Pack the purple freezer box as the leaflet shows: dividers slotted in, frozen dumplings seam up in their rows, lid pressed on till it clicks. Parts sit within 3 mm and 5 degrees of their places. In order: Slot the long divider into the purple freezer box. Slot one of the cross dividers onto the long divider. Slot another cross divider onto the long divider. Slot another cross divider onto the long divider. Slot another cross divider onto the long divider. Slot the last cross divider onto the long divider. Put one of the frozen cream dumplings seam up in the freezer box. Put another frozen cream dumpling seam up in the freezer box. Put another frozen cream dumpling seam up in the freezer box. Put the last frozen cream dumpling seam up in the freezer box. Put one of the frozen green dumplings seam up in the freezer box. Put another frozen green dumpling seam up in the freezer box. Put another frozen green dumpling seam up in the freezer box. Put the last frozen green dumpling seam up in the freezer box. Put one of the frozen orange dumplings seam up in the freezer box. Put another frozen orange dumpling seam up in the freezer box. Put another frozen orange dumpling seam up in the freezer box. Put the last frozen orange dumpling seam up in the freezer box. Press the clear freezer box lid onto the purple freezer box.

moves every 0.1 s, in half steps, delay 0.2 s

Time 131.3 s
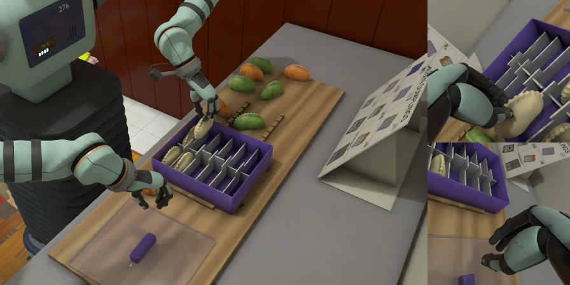C543 R467677392500600500595500532015t513526605i518553606m503553605e377615367 L494674461500600500416499554002t513468604i518453605m504454605e504604537

L498524501
L497534503499502498500
L498540501
L499544502
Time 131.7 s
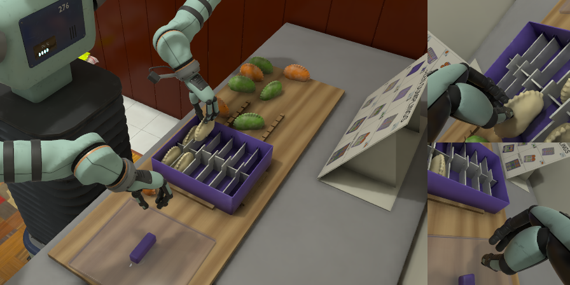C543 R467677392500600500595500532015t513526605i518553606m503553605e377615367 L494679461505600498419505559002t513468604i518453605m504454605e504609537

L499542502
L498536501
L498528501
L499520502
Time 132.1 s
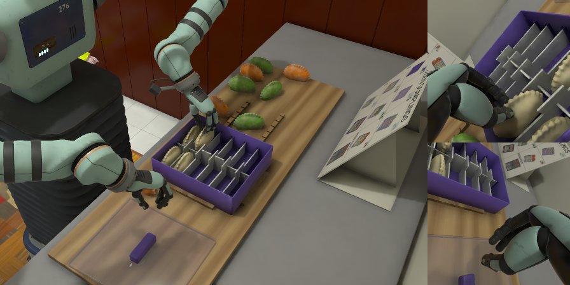C543 R467677392500600500595500532015t513526605i518553606m503553605e377615367 L494687461505600498419505558002t513468604i518453605m504454605e505615536

L499514502t500499500i500501500m500501500e501502498
L499508502t500501500i500499500m500499500e501498498
L498504501t500502500i500498500m500498500e501496498
Lt500502500i500497500m500497500e500498500
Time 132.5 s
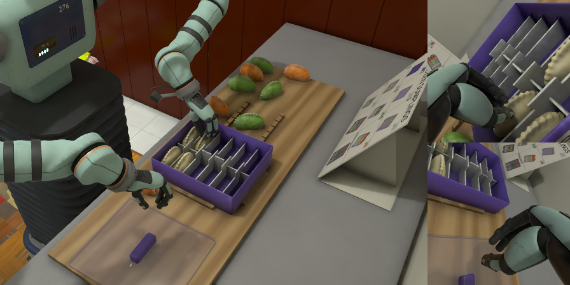C543 R467677392500600500595500532015t513526605i518553606m503553605e377615367 L494690461505600498419505559003t513469604i518453605m504454605e504617536

Lt500503500i500497500m500497500
Lt500503500i500496500m500495500
Lt500503500
L499498502
